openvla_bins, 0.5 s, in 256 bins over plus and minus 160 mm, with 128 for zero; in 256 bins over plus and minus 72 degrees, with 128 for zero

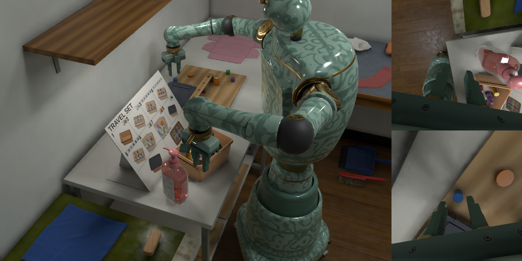R -109 -297 2039, 1 78 63, 88 -30 36, 35. L 16 106 1238, 3 78 63, -72 -42 55, 28. Base. Camera 1898, -2 -78 -63

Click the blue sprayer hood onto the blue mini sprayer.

130 148 143 128 128 128 81 128 128 128 128 128 128 66 128 128 128
